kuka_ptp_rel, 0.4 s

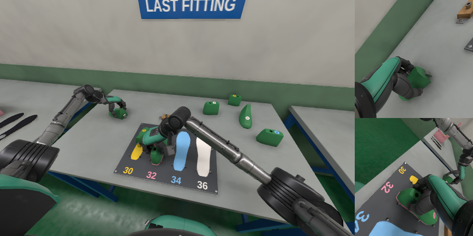R joints 48 6 -62 97 58 -77 -24, 350 163 910, 1 -1 -100, -8 100 -1, 34, tips 15 20 125, 21 69 126, 4 68 126, -13 65 122, -28 64 109. L joints 41 46 -14 58 66 -64 -37, 588 477 878, 0 0 -100, -94 33 0, 48, tips 16 -11 124, 21 -74 126, 4 -75 125, -12 -73 121, -27 -88 110. Torso joints 295. Base. Camera 116 16 1354, 70 15 -69, 19 -98 -1

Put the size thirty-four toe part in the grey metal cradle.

R: PTP_REL {A1 -0.53, A2 0.11, A3 -0.40, A4 -0.51, A5 -0.33, A6 0.79, A7 -0.52}
R: GRIP(18.7)
L: PTP_REL {A1 0.07, A2 -0.04, A3 -0.02, A4 -0.13, A5 0.00, A6 0.00, A7 -0.07}
L: GRIP(33.8)
